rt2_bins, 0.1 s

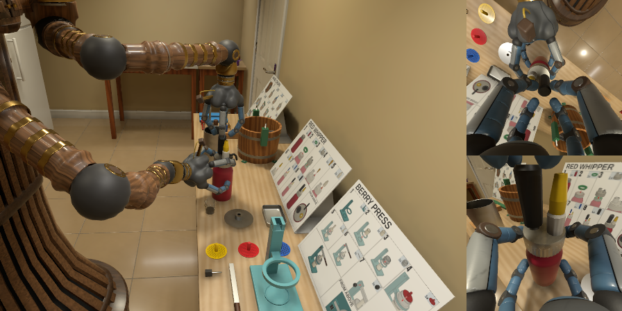R 670 175 128, 62 71 -32, 38 -64 -67, 96, tips 0 -58 178, 58 1 178, 5 57 178, -56 -6 178. L 669 199 277, -1 0 -100, -100 1 1, 39, tips 0 29 179, 29 0 179, 0 -29 179, -30 1 179. Base. Camera 725 -922 783, -1 88 -47, 100 4 6

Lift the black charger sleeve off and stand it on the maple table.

0 128 128 128 128 128 128 149 128 128 128 128 128 128 128 128 128 128 128 128 128 127 128 129 129 102 206 128 128 128 128 128 128 128 128 128 128 128 128 128 128 128
